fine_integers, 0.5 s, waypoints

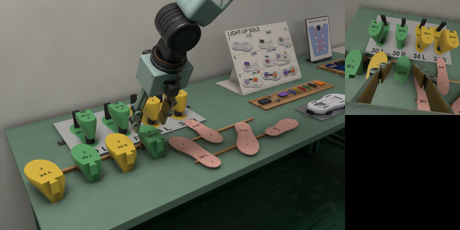R 612 -657 119, -1 -44 -90, -100 0 1, 82. Camera 1027 97 570, -49 -75 -45, -83 55 0
61223,-65713,11860,19619,-19652,4538,8185

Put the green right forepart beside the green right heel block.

61038,-65670,6779,19710,-19702,4575,8186
